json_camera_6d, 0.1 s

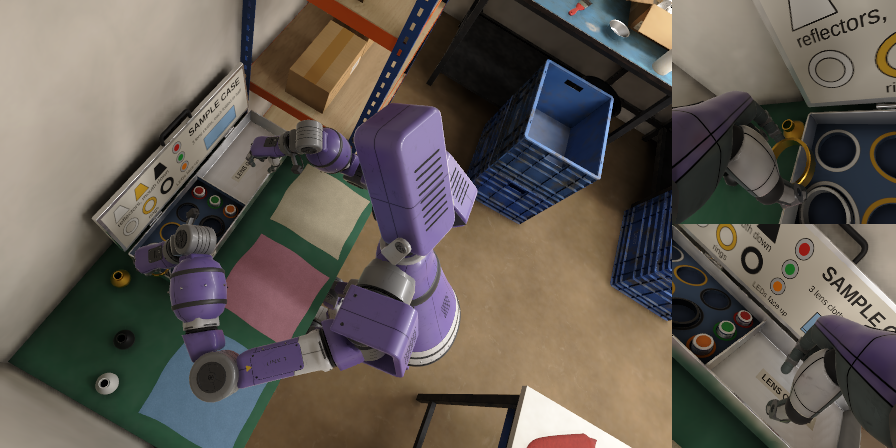R -217 -168 1167, -24 37 89, -94 -32 -12, 22, tips 15 21 124, 15 73 125, 6 44 74, -10 40 66. L -463 104 1032, -25 37 89, 95 -8 30, 36, tips 16 -11 125, 15 -81 125, 6 -45 63, -10 -43 55. Base. Camera 1175, 25 -38 -89
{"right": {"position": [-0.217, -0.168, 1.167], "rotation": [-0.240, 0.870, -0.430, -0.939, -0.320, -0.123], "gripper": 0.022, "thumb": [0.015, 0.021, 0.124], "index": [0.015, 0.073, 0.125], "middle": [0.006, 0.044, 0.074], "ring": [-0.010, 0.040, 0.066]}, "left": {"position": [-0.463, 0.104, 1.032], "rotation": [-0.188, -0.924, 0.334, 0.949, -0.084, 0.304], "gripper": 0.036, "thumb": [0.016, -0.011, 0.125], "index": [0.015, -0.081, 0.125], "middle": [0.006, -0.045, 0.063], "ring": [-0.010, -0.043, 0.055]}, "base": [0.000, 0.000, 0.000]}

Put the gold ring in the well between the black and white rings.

{"right": {"position": [-0.217, -0.168, 1.167], "rotation": [-0.238, 0.871, -0.430, -0.940, -0.318, -0.124], "gripper": 0.022, "thumb": [0.015, 0.022, 0.124], "index": [0.015, 0.072, 0.125], "middle": [0.006, 0.044, 0.074], "ring": [-0.010, 0.040, 0.066]}, "left": {"position": [-0.440, 0.085, 1.046], "rotation": [-0.187, -0.923, 0.335, 0.950, -0.084, 0.300], "gripper": 0.022, "thumb": [0.017, -0.022, 0.124], "index": [0.016, -0.070, 0.125], "middle": [0.006, -0.045, 0.063], "ring": [-0.010, -0.044, 0.055]}, "base": [0.000, 0.000, 0.000]}
